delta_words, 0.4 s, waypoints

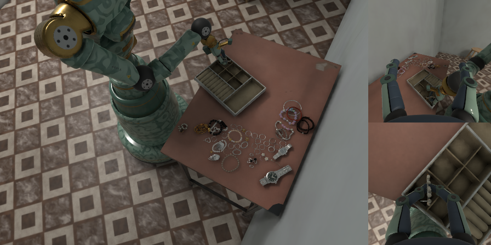R 70 797 582, 48 86 -16, -9 -14 -99, 0, tips 0 -5 95, 0 2 95. L 86 538 657, -12 7 -99, -99 4 12, 83, tips 0 50 96, 0 -49 97. Camera 822, -10 91 39, 99 11 0

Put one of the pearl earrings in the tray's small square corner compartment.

R down 6 tipaway 0 open 1t500509496i500484490 L left 1 tipaway 0
